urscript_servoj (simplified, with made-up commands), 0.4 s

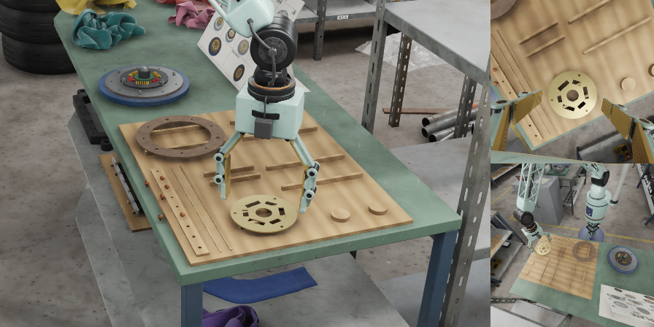R joints -13 49 89 0 42 -82, 874 192 60, 0 0 -100, 100 8 0, 150. Torso joints 164. Base. Camera 1235 -1117 919, -26 83 -50, 95 32 4
servoj([-0.2238, 0.8613, 1.5587, -0.0020, 0.7244, -1.4229])
rq_move(38)
set_torso([0.164])
set_base([0.000, 0.000, 0.0000])

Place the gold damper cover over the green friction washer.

servoj([-0.2271, 0.8738, 1.5619, -0.0036, 0.7067, -1.4178])
